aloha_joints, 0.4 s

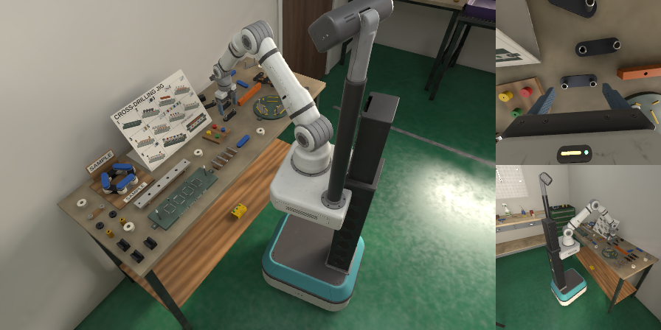R joints 25 43 96 0 41 -13, 579 -242 60, 0 0 -100, -22 -98 0, 92. Torso joints 540. Base. Camera -179 896 1136, 34 -57 -75, -90 -43 -8
[0.436, 0.748, 1.676, 0.001, 0.712, -0.219, 0.84, 0.540, 0.000, 0.000, 0.000]

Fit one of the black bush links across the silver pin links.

[0.439, 0.756, 1.678, 0.008, 0.701, -0.226, 0.84, 0.540, 0.000, 0.000, 0.000]
